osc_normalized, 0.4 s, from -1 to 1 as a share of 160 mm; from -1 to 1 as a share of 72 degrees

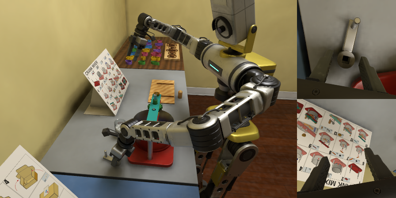R 409 -390 302, 38 1 -93, -33 94 -12, 64. L 558 101 27, 28 -23 -93, -64 -77 0, 48. Base. Camera 567 745 705, -19 -84 -52, -98 22 0

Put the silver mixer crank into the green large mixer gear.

[0.000, 0.000, 0.000, 0.000, 0.000, 0.000, -0.16, 0.012, -0.013, -0.044, 0.000, 0.000, 0.000, 0.13, 0.000, 0.000, 0.000]
